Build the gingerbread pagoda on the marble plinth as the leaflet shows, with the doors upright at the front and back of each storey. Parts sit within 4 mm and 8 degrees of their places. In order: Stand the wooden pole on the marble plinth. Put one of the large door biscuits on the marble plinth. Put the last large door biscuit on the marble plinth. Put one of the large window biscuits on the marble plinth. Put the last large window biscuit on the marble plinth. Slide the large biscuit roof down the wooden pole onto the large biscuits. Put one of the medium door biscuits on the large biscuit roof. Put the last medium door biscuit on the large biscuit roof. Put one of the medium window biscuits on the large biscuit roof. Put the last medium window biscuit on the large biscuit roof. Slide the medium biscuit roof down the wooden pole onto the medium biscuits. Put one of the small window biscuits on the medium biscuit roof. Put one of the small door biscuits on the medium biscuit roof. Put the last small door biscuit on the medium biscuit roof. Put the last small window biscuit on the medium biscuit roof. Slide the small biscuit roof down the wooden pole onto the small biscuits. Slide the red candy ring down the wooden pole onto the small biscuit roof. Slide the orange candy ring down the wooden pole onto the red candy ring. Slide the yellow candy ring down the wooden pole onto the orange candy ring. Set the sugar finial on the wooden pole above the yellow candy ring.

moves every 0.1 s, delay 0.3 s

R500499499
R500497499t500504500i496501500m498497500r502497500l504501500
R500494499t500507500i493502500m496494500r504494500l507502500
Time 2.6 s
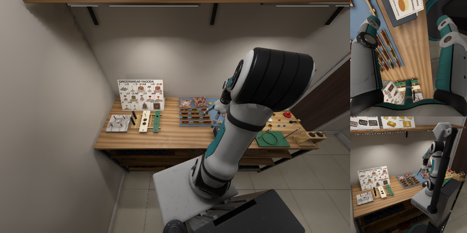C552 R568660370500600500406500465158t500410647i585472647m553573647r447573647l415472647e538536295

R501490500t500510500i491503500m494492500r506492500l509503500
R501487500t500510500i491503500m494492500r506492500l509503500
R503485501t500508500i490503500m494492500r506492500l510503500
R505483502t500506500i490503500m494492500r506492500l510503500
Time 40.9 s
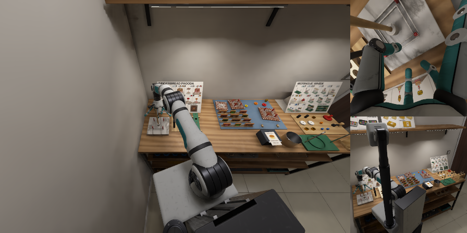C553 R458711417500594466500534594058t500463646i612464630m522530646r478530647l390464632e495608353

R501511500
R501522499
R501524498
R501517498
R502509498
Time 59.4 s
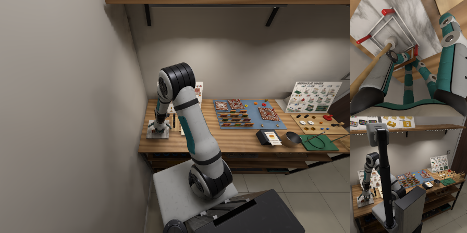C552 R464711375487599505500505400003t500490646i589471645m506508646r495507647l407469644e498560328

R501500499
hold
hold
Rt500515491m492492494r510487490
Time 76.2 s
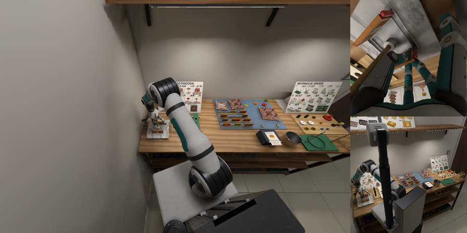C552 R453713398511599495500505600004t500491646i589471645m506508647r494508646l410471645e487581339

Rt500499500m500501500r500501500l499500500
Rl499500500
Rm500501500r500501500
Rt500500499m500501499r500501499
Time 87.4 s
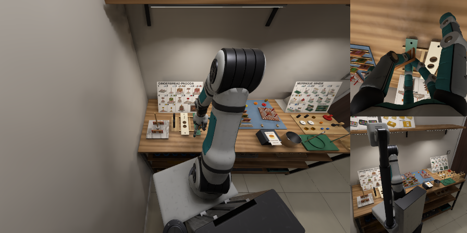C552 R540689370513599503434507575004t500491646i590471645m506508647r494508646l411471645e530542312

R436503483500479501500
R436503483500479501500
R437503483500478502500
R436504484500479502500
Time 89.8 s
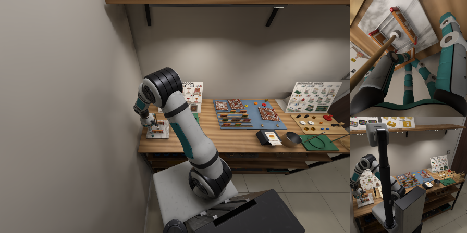C552 R446700381505599515400505502004t500491646i590471645m506508647r494508646l411471645e487561321

R505503499498500501500
R504503499
R502503500
R501502499
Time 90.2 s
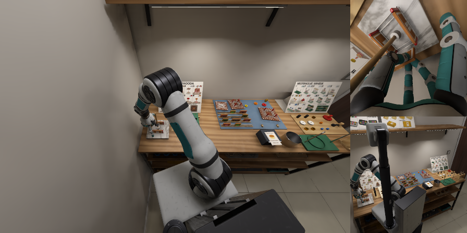C552 R447700381505599514400505502004t500491646i590471645m506508647r494508646l411471645e488561322

hold
hold
R502500499
R502502499
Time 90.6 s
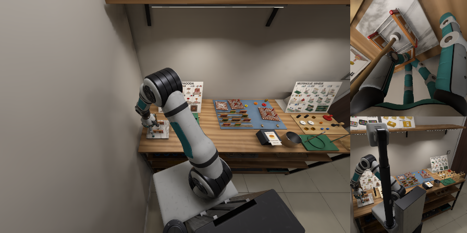C552 R447702381505599513400505502004t500491646i590471645m506508647r494508646l411471645e487562322

R501503499
R501503499
R501504500499500500500
R502505500498500500500
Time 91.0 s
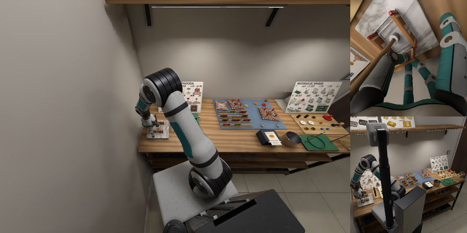C552 R447703380505599513400504502004t500491646i590471645m506508647r494508646l411471645e487562323

R502505500
R501505500499500500500
R501505500
R501505500499500500500
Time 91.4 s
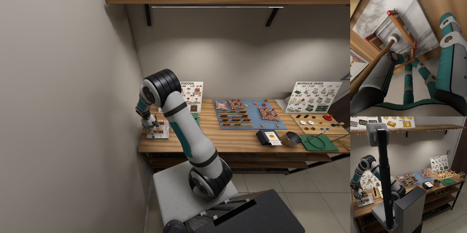C552 R447705381505599512400505502004t500491646i590471645m506508647r494508646l411471645e486564324

R501505500
R501505500
R501504499
R501504499
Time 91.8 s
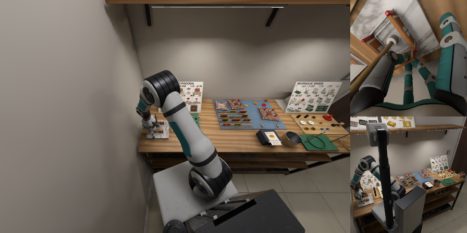C552 R447708381505599510400505502004t500491646i590471645m506508647r494508646l411471645e485566326

R501504499
R501505499
R501504499499500500500
R501504500
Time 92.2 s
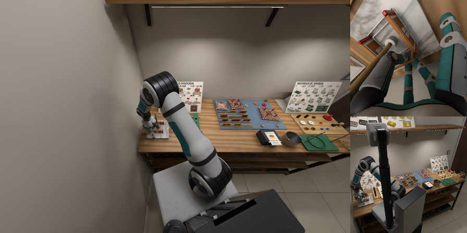C552 R447710381505599510400505502004t500491646i590471645m506508647r494508646l411471645e485567327

R502504500499500500500
R501499499500500500500i499500500m489485488r509487490
R502499499
hold
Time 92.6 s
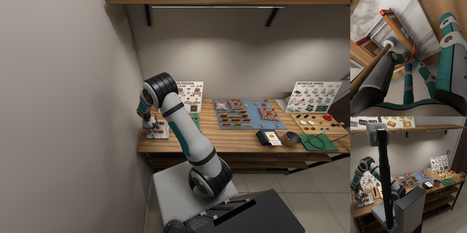C552 R447711381505599509400505502003t500491646i590471645m506508647r494508646l411471645e484568327

R502499499
hold
hold
R502496499
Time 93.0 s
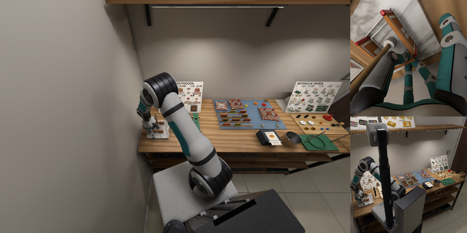C552 R447711381505599509400505502004t500491646i589471645m506508646r494508646l411471645e484568327

R502494499
R501494499
hold
hold
hold
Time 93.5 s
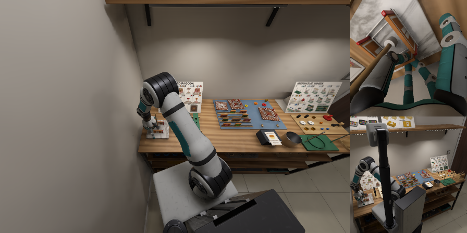C552 R447710381505599509400505502004t500491646i589471645m506508647r494508646l411471645e485567326

hold
R502499499
R503499499
hold
hold
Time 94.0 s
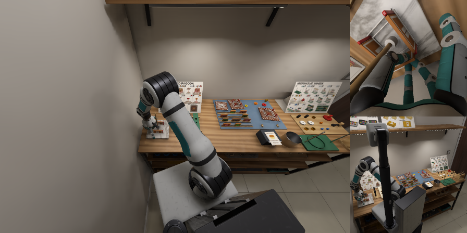C552 R447710381505599509400505502004t500491646i589471645m506508646r494508646l411471645e485567326

Rt501519487m491484488
hold
hold
R502500500499501500500
R502502500
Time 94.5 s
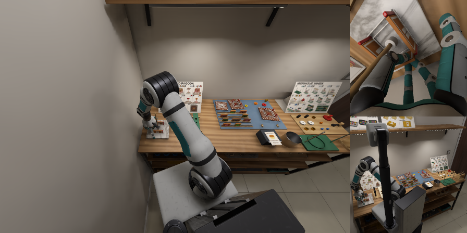C552 R448710381505599509400505502004t500491646i589471645m506508647r494508646l411471645e485567326

R502503500499501500500
R502502500
R501502499
R501503499
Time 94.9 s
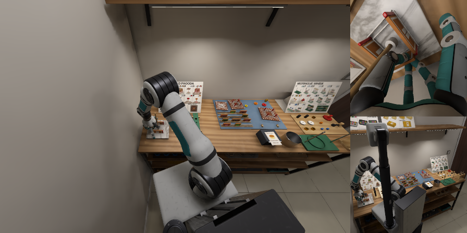C552 R448711381505600508400505503004t500491646i589471645m506508647r494508646l411471645e485568327

R501504500499500501500
R501505500
R501499500500500500500
R502499499
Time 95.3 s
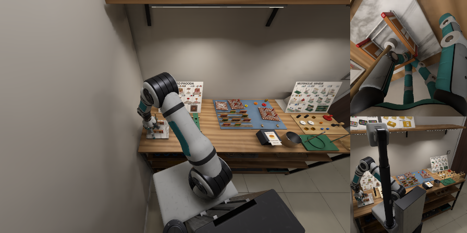C552 R448712381505600508400505503003t500491646i589471645m506508646r494508646l411471645e484569328

hold
hold
hold
hold
